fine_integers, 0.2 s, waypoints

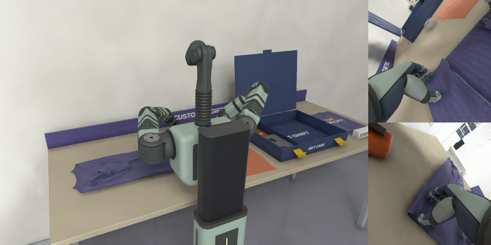R 332 -143 19, 0 1 -100, 1 100 1, 41, tips 13 13 104, 18 66 105, 4 66 105, -10 66 102. L 545 -142 20, -1 0 -100, 0 100 0, 40, tips 13 -13 104, 18 -66 105, 3 -66 105, -10 -66 102. Base. Camera -844 491 813, 84 -38 -40, -42 -91 -1
33224,-14263,1938,-131,-31383,-205,4069,1276,1256,10406,1773,6572,10525,361,6598,10528,-1017,6577,10188,54516,-14207,2013,52,-31291,-40,4010,1297,-1311,10410,1775,-6556,10547,304,-6607,10503,-1007,-6644,10169,0,0,0

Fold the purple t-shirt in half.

33211,-14251,1572,-137,-31380,-208,4119,1255,1212,10431,1769,6566,10528,343,6545,10536,-1014,6584,10184,54545,-14127,1621,55,-31289,-44,4018,1274,-1216,10443,1808,-6561,10546,315,-6634,10516,-1004,-6649,10165,15,1,1
